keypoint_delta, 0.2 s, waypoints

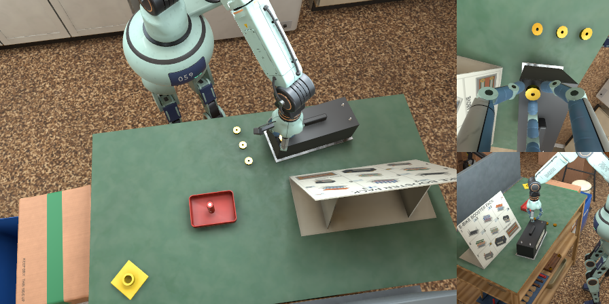R 137 975 463, 1 100 0, 12 0 99, 32, tips 0 -24 147, 20 12 147, -21 12 147. Base. Camera 1097, -3 92 39, 100 3 0

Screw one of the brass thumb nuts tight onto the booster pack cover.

R501500500519500514477500487t500506500i496497500m505498500 B500500500
